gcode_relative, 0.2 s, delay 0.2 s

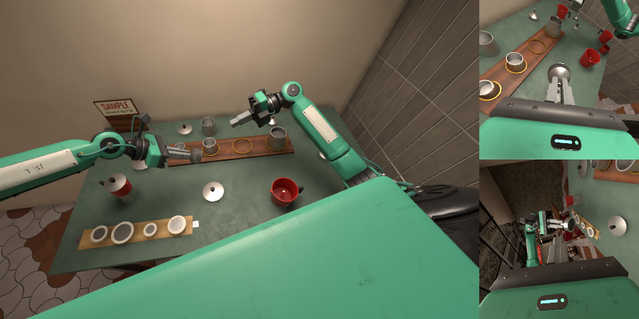R 547 -170 283, -2 97 -25, 0 -25 -97, 0. L 521 12 227, 0 -80 -60, -97 -15 20, 7. Base. Camera 123 -26 715, 53 -21 -82, -36 -93 0

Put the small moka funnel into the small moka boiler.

T1 G91 G1 X-2.7 Y11.1 Z8.2 A3.7 B0.1 C0.0 S0.5
T2 G91 G1 X4.3 Y-11.0 Z19.8 A-7.8 B14.2 C4.8 S0.0
